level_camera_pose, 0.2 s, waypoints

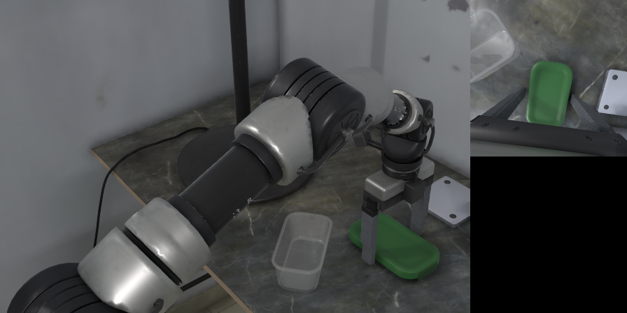R 251 815 907, 0 100 0, 82 0 58, 118. Camera 838, -3 55 83, 100 6 0
R563704477500600500582500558118

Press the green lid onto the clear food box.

R563705477500600500582500558057
